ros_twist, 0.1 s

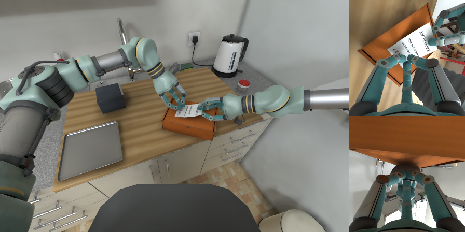R 505 -111 131, 35 80 -48, -78 53 33, 1, tips 0 -9 147, 6 3 147, -8 4 147. L 533 -25 131, -16 -53 -84, -23 -80 55, 4, tips 0 10 146, 8 -5 147, -9 -5 147. Base. Head 0 47. Camera 107 -2 522, 68 0 -73, 0 -100 0

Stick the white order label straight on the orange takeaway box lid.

right_twist: {linear: {x: -0.009, y: 0.005, z: -0.017}, angular: {x: 0.00, y: 0.00, z: 0.00}}
right_gripper: {position: 0.000}
right_thumb: {thumb_x: 0.000, thumb_y: 0.000, thumb_z: 0.000}
right_index: {index_x: 0.000, index_y: 0.000, index_z: 0.000}
right_middle: {middle_x: 0.000, middle_y: 0.000, middle_z: 0.000}
left_twist: {linear: {x: -0.004, y: 0.002, z: 0.002}, angular: {x: 0.00, y: 0.00, z: 0.00}}
left_gripper: {position: 0.005}
left_thumb: {thumb_x: 0.000, thumb_y: 0.000, thumb_z: 0.000}
left_index: {index_x: 0.000, index_y: 0.000, index_z: 0.000}
left_middle: {middle_x: 0.000, middle_y: 0.000, middle_z: 0.000}
cmd_vel: {linear: {x: 0.000, y: 0.000}, angular: {z: 0.00}}
head: {pan: 0.00, tilt: 0.00}
